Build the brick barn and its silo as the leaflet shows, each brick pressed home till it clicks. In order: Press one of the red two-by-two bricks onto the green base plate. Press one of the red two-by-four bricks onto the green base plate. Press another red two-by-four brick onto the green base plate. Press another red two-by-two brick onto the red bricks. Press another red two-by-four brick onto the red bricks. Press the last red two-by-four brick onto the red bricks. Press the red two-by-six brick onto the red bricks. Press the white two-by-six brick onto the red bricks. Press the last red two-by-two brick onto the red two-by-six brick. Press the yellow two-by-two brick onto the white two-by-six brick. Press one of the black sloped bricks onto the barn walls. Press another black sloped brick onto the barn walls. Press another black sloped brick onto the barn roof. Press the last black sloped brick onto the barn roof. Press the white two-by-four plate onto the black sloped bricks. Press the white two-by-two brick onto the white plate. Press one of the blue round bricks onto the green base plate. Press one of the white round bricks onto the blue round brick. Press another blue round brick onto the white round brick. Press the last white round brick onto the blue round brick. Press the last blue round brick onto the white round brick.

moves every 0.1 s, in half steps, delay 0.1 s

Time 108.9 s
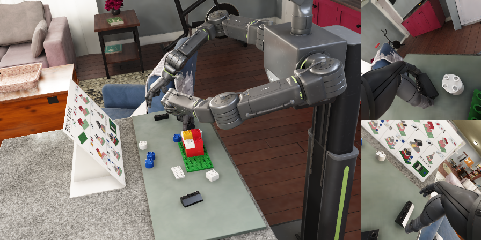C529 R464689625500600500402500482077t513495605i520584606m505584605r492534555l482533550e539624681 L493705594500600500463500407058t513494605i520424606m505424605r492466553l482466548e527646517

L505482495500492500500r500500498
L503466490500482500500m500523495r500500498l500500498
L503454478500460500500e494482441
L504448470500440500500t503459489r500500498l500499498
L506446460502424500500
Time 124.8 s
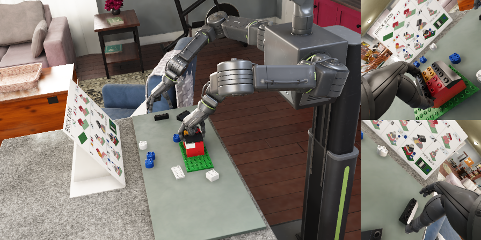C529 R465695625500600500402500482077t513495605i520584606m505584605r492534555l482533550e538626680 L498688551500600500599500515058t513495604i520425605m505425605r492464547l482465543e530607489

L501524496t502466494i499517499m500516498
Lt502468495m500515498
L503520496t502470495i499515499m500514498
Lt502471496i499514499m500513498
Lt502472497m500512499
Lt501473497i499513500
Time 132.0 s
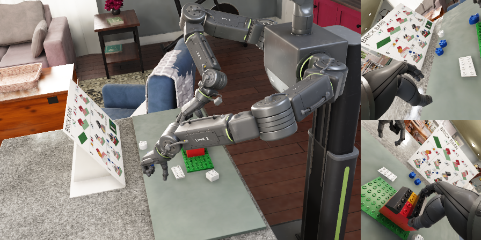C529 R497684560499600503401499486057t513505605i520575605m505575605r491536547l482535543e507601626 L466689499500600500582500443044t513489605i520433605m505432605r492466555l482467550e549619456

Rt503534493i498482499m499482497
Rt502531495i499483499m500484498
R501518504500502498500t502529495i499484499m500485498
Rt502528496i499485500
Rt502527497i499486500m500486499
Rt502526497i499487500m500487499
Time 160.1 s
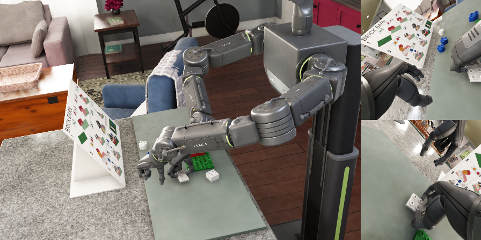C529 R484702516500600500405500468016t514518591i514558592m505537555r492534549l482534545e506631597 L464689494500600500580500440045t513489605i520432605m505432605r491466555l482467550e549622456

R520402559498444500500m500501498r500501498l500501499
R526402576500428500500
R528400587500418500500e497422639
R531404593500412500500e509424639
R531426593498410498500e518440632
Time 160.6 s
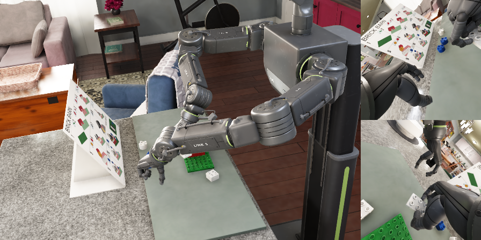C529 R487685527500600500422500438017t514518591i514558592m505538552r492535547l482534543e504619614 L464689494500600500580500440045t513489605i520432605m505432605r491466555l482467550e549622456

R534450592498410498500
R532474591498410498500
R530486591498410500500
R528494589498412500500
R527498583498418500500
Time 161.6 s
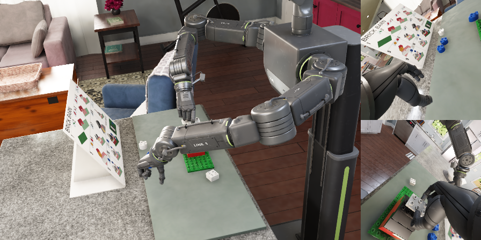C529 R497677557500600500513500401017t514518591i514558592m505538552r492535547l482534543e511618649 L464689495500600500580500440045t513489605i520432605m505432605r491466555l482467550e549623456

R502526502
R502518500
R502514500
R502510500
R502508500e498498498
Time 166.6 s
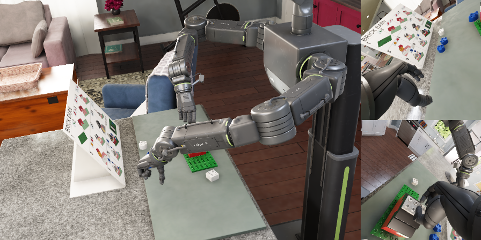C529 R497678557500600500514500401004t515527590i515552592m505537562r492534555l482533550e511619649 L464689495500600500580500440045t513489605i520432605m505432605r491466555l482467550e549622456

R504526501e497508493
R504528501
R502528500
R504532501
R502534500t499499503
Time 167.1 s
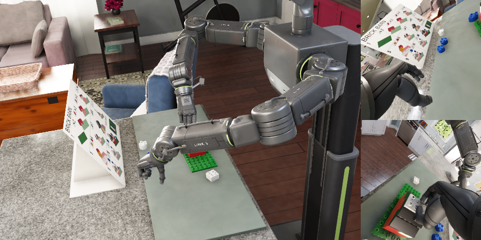C529 R497681557500600500514500401004t515528588i515552591m505537562r492534555l482533550e511620649 L464688495500600500580500440045t513489605i520432605m505432605r491466555l482467550e549622456

R502532500t499498504
Ri500500501
Rt500500503i500497499m500500499
Rt500501503i500496499m500500498r500500498l500500498
Rm500500497
R504526501
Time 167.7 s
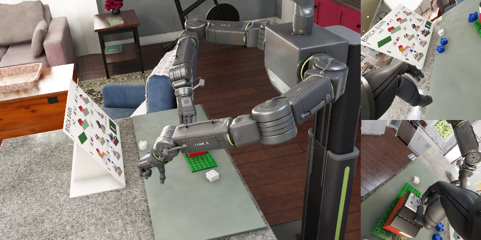C529 R497682557500600500514500401004t515528586i515553590m505537561r492534554l482533549e511621649 L464688495500600500580500440045t513489605i520432605m505432605r491466555l482467550e548623456

R504522501r499500499l500500499
R504508501m500500499
R504490501t500501503
R504484501t500499503i500498500m500500501
R504482501t500495504i500502501m500500502r500500502l501500501
R504484503t499492504i499506501m500500503
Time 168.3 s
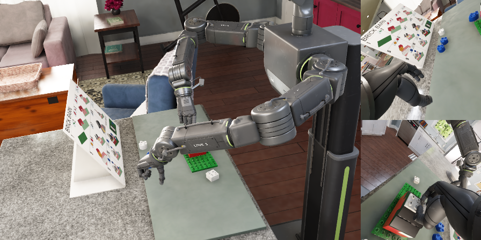C529 R497682557500600500514500401003t515528588i515552591m505537559r491534553l482533548e511620649 L464689494500600500580500440045t513489605i520432605m505432605r491466555l482467550e549623456

R506484501t499494502i499506501l500500501
R505472497r500500501l500500502
R506462489500496500500e496480487
R513468465500490500500
R521486440500484500500t500497500i500502500
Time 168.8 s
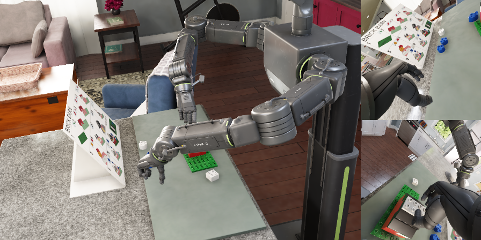C529 R497676556500600500515500401013t514521591i514558592m505537562r491534555l482533550e511617648 L464688495500600500580500440045t513489605i520432605m505432605r491466555l482467550e549622456

R533508408500476500500t499492500i499508499
R541522381500470500500t499490500i499510499e462518382
R548538363500464500500i499507500e464532356
R548548357498462502500e473542347
R550560362498464502500
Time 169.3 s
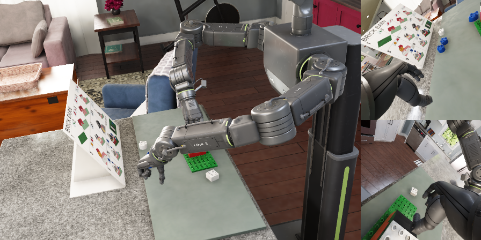C529 R503679537501600501532501405028t513511591i513567591m505537562r491534555l482533550e504621626 L464688495500600500580500440045t513489605i520432605m505432605r491466555l482467550e549622456

R546568373498468502500
R538572400498474500500
R528570429498482500500
R518552460
R509530481498496502500
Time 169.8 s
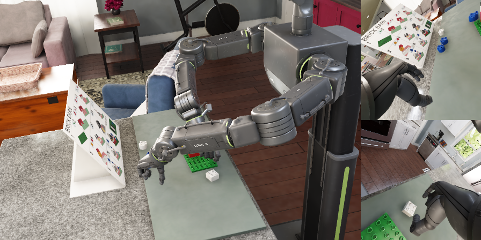C529 R510691516501600501549500413029t513511591i513568592m505537562r491534555l482533550e504630607 L464689494500600500580500440045t513489605i520432605m505432605r491466555l482467550e549622456

R505512495
hold
hold
R502500502
hold
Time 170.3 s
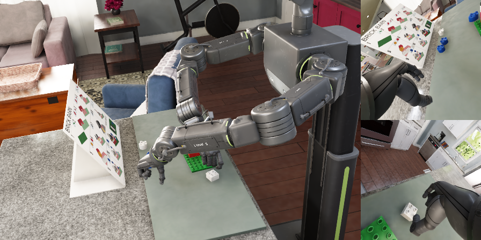C529 R511695514500600500550500414029t513511591i513568592m505537562r491534555l482533550e505633604 L464689494500600500580500440045t513489605i520432605m505432605r491466555l482467550e549622456

Rt501499503i500503504m500500504
Rt501493510i502510511m499503519
Rt502486512i504516512m499521536
Rt500482508i505515507m500541536
Rt499486503i505510502m501548522
Rm501531506
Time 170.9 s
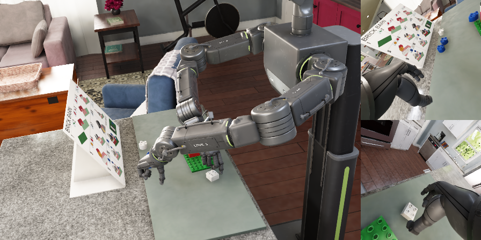C529 R511695514500600500550500414069t514494604i517587604m504565603r491534555l482533550e505633604 L464689494500600500580500440045t513489605i520432605m505432605r491466555l482467550e549622456

Ri502501500m501516500
hold
Rm500503500
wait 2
R502504502t500502501i500494501m500497500
R502512502t499508501i500489501m500491500
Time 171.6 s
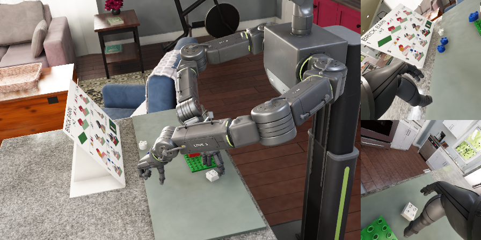C529 R511695514500600500550500414081t513489603i520589604m505589605r491534555l482533550e505633604 L464689494500600500580500440045t513489605i520432605m505432605r491466555l482467550e549622456

R502522502t499511501i500486500m500488500e503510496
R501530504t500511501i500488500m500488500
R501538504i500495500m500488500
R501540504t500505499i500493500m500488500
R502530502t500504498i500489500m500488500
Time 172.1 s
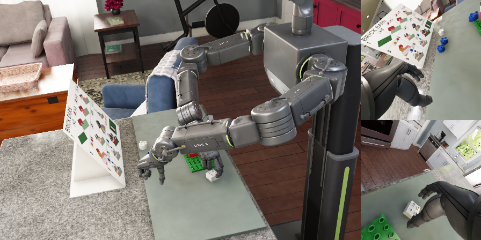C529 R511699514500600500550500414057t513503606i520572605m505574605r491534555l482533550e506635603 L464689494500600500580500440045t513489605i520432605m505432605r491466555l482467550e549622456

Rt500507499i500488500m500488500
Rt500510500i500489500m500493500
Rt500512500i500495500m500495500
Rt500511500i500497500m500497500
Rt500503500i500497500
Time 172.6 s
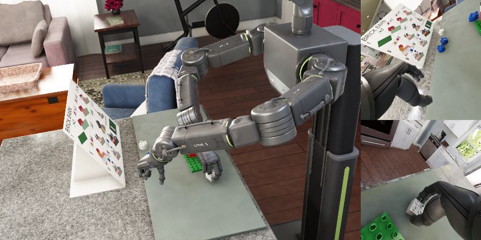C529 R511703514500600500550500414030t513515605i520558605m505558605r491534555l482533550e506638603 L464689494500600500580500440045t513489605i520432605m505432605r491466555l482467550e549622456

Rt501516496i499489497m500490496r500500499l500500498
Rt503531489i498482494m499483493r500500497
Rt504534486i498481493m499483492l501500498
R504494503t503533487m499483493r500500498l501501498
R504470503t503530489i497482494m500484494r500500498
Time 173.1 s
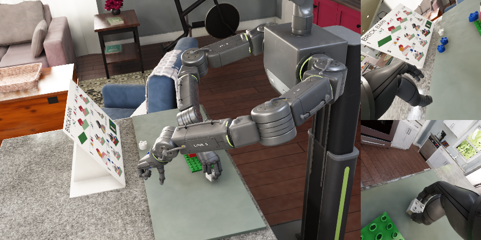C529 R511703514500600500550500414026t513517604i520555605m505556605r491534553l482533548e506638603 L464689494500600500580500440045t513489605i520432605m505432605r491466555l482467550e549622456

R501442506t502527491i497484495m500486495r500500498l500500498
R495418523500504500500t502522494i498487496m500488496r500500498l500500498e488446527
R488408545500508500500t502516496i499490497m499491497r500500498
R476404581500514500500t501512498i498492498m499493498r500501498l500501498
R468404615500520500500t501509499i498494499m499495499r500501498
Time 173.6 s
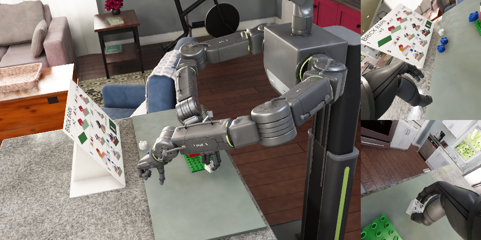C529 R510691517500600500548500412026t513516604i521555605m506555605r492534550l482534545e504628610 L464689494500600501580500440045t513489605i520432605m505432605r491466555l482467550e549623456

R460404640500524500500t501508499i499495499m500496499l500501498e506436646
R456406653500528498500t501510499r500501499e520440658
R456424653500528498500t501511498r500501499e531456652
R459446644502526498500t501514497i499494498m500495498e539474639
R467468617502522500500r500501499e536486604
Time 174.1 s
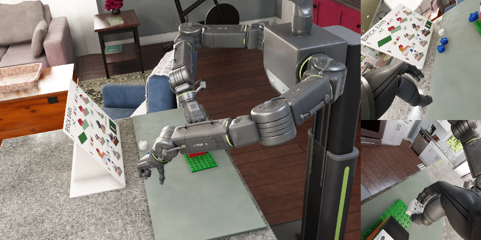C529 R501674543500600499533499406027t513515605i520555606m506555606r492535548l482535543e507618639 L464689495500600500580500440045t513489605i520432605m505432605r491466555l482467550e549622456

R476486585502516500500t501515497i499493498m499494498
R485500550t502517497i499491498m499492497
R492510525t502519496i499490497
R499512510m500491497
R502510502t501517496m500492497
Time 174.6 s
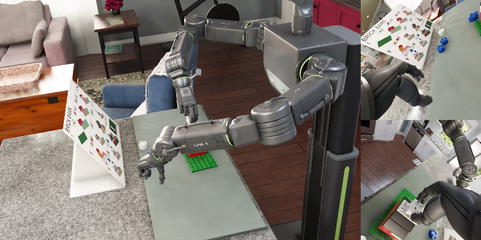C529 R497672557499600500525500403027t513516604i520555606m505555606r492536547l482535543e511617649 L464689495500600500580500440045t513489605i520432605m505432605r491466555l482467550e549623456

R502506502t501516497i499491498
Rt501515497i499492498m499493497
hold
Rt501514498m499494498
Rt501513498i498493498m500494498
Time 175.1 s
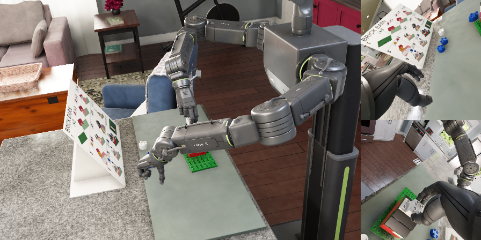C529 R497673557500600500525500403027t513515605i521555606m505555605r492536547l482535543e511618649 L464689495500600500580500440045t513489605i520432605m505432605r491466555l482467550e549622456

hold
R502500498t501513498m500495498
R503500496500502498500
R503502492500504498500t501512498
R503504494
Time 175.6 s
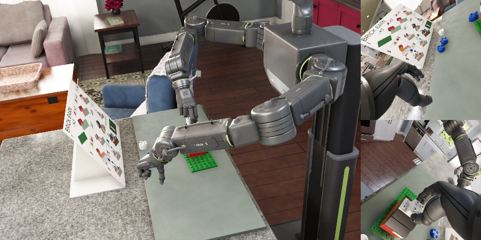C529 R497674557500600500525500403027t513515605i519555606m505555605r492536547l482535543e511618649 L464689495500600500580500440045t513489605i520432605m505432605r491466555l482467550e549622456

R503506496
R502506498500504500500t501514497
R504504501
R506502501500496500500
R506500503500490500500t501515497m500494498
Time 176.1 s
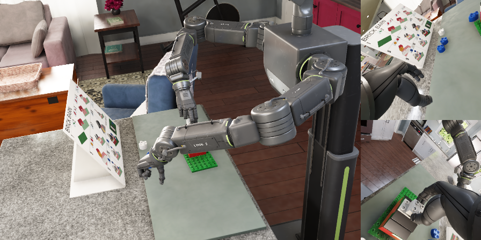C529 R497675556501600500522500402027t513515604i519555606m505555605r492536547l482535543e511619648 L464689495500600500580500440045t513489605i520432605m505432605r491466555l482467550e549622456

R501500504500498500500t501516497i499492498m500493498
R499500504500510500500i499491497
R498500500498504500500
R500500498498494500500t501515497i499492497
R505500497500498500500
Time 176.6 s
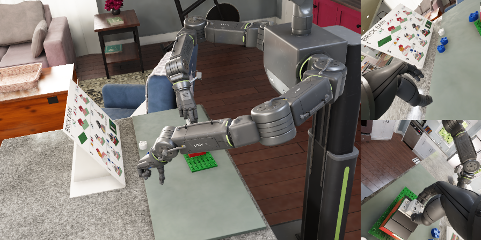C529 R497675556501600500522500402027t513515604i520554605m506555606r492536547l482535543e511619648 L464689495500600500580500440045t513489605i520432605m505432605r491466555l482467550e549622456

R506500499500508502500e500488498
R506502501500506502500t501517497m499493497
R504504503500496500500t501521495i499490497m499491496
R502508502t503531490i498485495m499486494
R502514502500496500500t504534488i498483494m500485493
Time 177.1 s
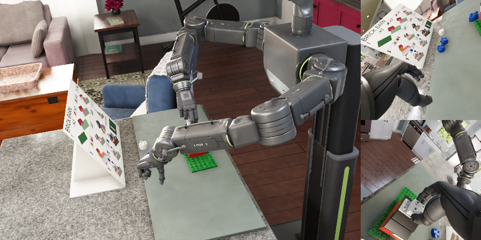C529 R498675556500600500523500403026t512515604i519554605m505555605r492536547l482535543e511619648 L464689495500600500580500440045t513489605i520432605m505432605r491466555l482467550e549623456

R500518502t504535487i498482494m500484493
R502520502500502500500t504534488
Rt503532489i498483494m498485494
Rt502529491i498485495m498487495
R502514502t502525493i498487496m499489496
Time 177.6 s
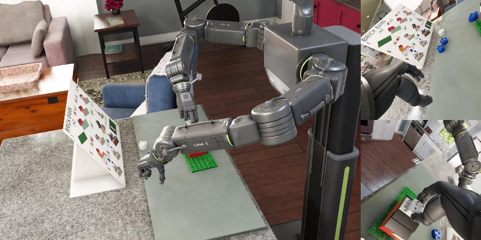C529 R497676556500600500523500403025t513516604i520554605m505554605r492536547l482535543e511619648 L464688495500600500580500440045t513489605i520432605m505432605r491466555l482467550e549623456

Rt502521495i498489497m500491497
Rt502519496i498491497m500492497
Rt502518496
Rt502521495i499490497m499491497
R502506502t503527493i499488496m499489496
R501500504t502523495i499490497m500491497 L499500504
R502498502t501508499i499496499m500497499 L497504518
R502496502t500499500i499500500m500501500 L495508538
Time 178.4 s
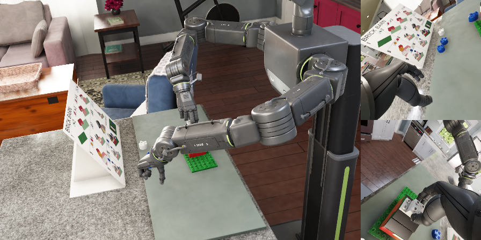C529 R497676556500600500523500403027t513515604i520554605m506554605r492536547l482535543e511619648 L464689495500600500580500440045t513489605i520432605m505432605r491466555l482467550e548623456

R502496502t500498500i499501500 L490510573e462496537
R501492504t500498500i500502500m500502500 L483512609e445488559
R497474506t500498500i500502500m500502500 L476512640
R487458508500502500500t500496500i500507500m500507500r500499501l500500501 L472514658
R460456514500504502500i500510500m500509500r500498503l500500502 L471514662
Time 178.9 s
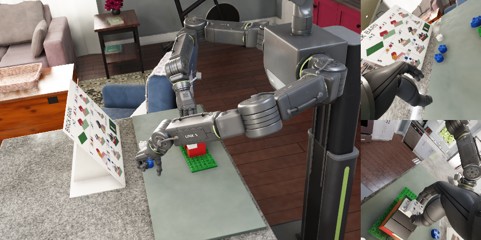C529 R497674556501600500523500403033t513512604i520557605m505557605r492536547l482535543e511619648 L460691512500600500580500440045t513489605i520432605m505432605r491466555l482467550e542621463

R428468520500506502500t500502500i500505500m500505500r500499505l500499503 L475514652e434506608
R393502529500510500500t500499500i500506500m500506500r500499503l501498505e494514487 L480514624e451504592
R368536536500512500500t500501500r500500502e487532476 L485514589
R351564540500514502500r500500502l500500502e481546463 L492510553500500502500
R344578543500514502500l500500502e477556446
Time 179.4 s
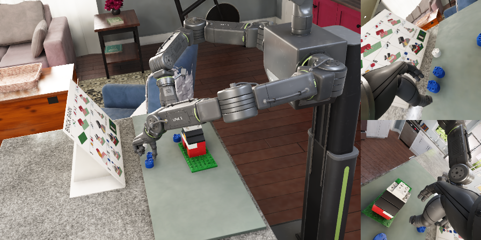C529 R476674562501600500517500401045t513510604i520568606m505568605r492534552l482533548e510621646 L455694538500600500580500440045t513489605i520432605m505432605r491466555l482467550e530621483

R347584541502514502500r500500502
R357584540502514502500r500500502
R386586532
R420582525500508502500r500500501
R456562514
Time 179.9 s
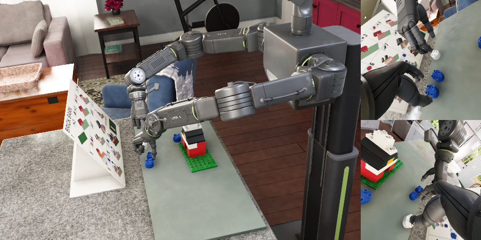C529 R452689569501600500510500400045t513511604i520568605m505568605r492534555l482533550e506630635 L455695539500600500580500440045t513489605i520432605m505432605r491466555l482467550e529621484

R481536507
R496514501501502504500
hold
hold
hold
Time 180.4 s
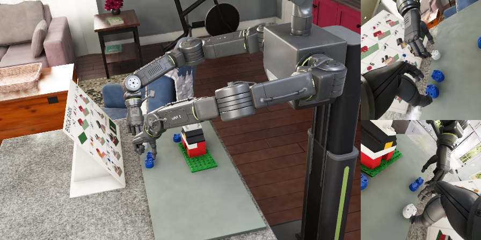C529 R447695570500600500508500400045t513511604i520568605m505568605r492534555l482533550e506636629 L455695539500600500580500440045t513489605i520432605m505432605r491466555l482467550e529621484

R502500500500500500500
hold
R504498501 L504498499
hold
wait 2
L504518499
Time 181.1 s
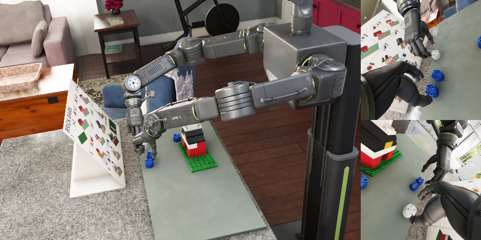C529 R447695570500600500508500400045t513511604i520568605m505568605r492534555l482533550e506636629 L455695539500600500580500440045t513489605i520432605m505432605r491466555l482467550e529621484

L505536497
L504548499
L504546499t500497500i500503500m500502500
L504532501t500492500i500508500m500508500
Lt500494500i500506500m500507500
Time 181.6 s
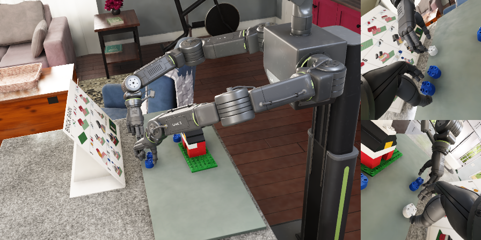C529 R447695570500600500508500400045t513511604i520568605m505568605r492534555l482533550e506636629 L455702538500600500580500440039t513487605i520435606m505435605r491466555l482467550e529626485

Lt500488498i500505499m500505499r500500499l500500499
Lt500499500i500502500m500501500r501500500l500500501
Lt500497500i500505500m500504500l500500501
Lt500494499i500503500m500503500l501500500
Lt502477493i499510498m500510497r500500498l500500498
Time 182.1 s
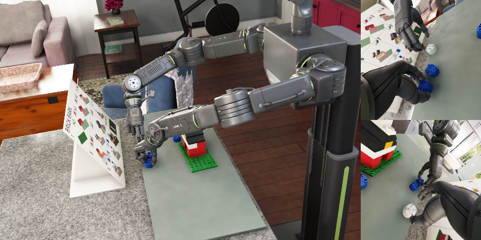C529 R447695570500600500508500400045t513511604i520568605m505568605r492534555l482533550e506636629 L455703539500600500580500440028t513481605i520441606m505441605r492466555l482467550e529627485

L504494499t504464484i498516495m499515494
L512472498i498517494m499516493r500500497l500500498
L525448497t504467486i498519494m500517493l501500498
L553426495500496500500t504471488i498518494m500516494r500500498
L584418492500494500500t503474490i497516495m500514495r500500498l501500498e534412442
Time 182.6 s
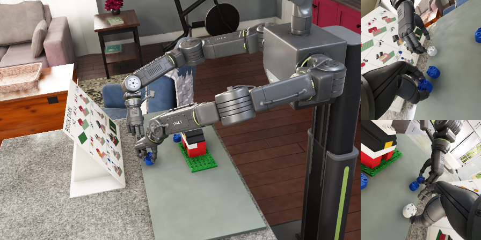C529 R447695570500600500508500400045t513511604i520568605m505568605r492534555l482533550e506636629 L458697538500600500580500440024t512477604i521441605m505441605r492466552l483467547e530621482

L619414489500492500500t503477492i497513496m500511496r500500498l500500498e548404430
L641414486500490498500t503480493i498511497m500510497r500500498
L656418484500490498500t502482494m500509497r499500498l500500498
L660432484500490498500t502483495i499510498m500508498r499499498
L654474485500490498500t501484496l500499499
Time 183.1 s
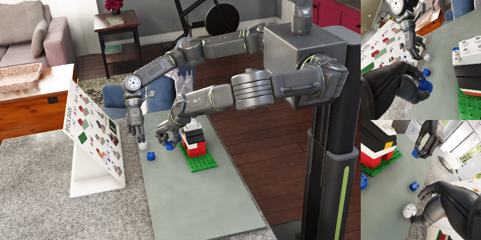C529 R447695570500600500508500400045t513511604i520568605m505568605r492534555l482533550e506636629 L483682536499600500584500445025t513478604i520441605m505441605r492466549l482467544e542605467

L639520487500492498500r500499499l500499499
L606554491500494498500i498509498r500499499
L574572494t502484496m500507498l500499499e507558477
L543578498r500499499e495560491
L522578499500498500500t502485496i499508498r500499499e490560499
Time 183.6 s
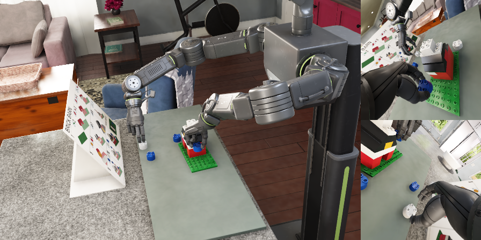C529 R447695570500600500508500400045t513511604i520568605m505568605r492534555l482533550e506636629 L502690534500600500586500449025t513479605i520441605m505442605r492465547l482466543e547612458

L510564499m500506498e490548503
L506544501e491536505
L504526501t501484495i499509498m500507498l500499500
L504514501
Lt501482495
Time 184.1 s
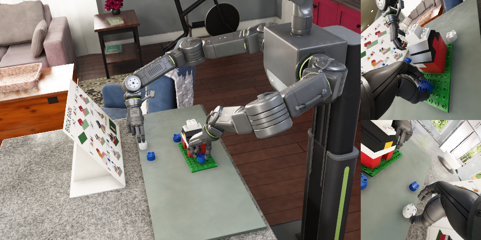C529 R447695570500600500508500400045t513511604i520568605m505568605r492534555l482533550e506636629 L503699534500600500586500449025t513479604i520441605m505442605r492464547l482465543e546619459

Lt501481494i498510497m500508497
Lm500509497
L502500500
Lt502480494i499511498
Lt502479493i499512497m500510496
